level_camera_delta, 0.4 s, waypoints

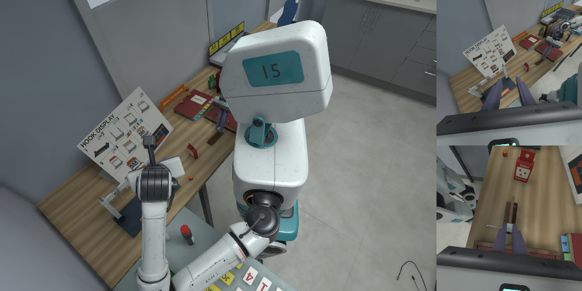R -41 971 857, -29 87 -40, -80 1 60, 14. L -213 595 390, -26 71 66, 93 0 36, 38. Base. Camera 1012, -4 79 61, 100 5 0

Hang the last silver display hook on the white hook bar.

R500490500500500500486 L499500499500499500500 B500500500
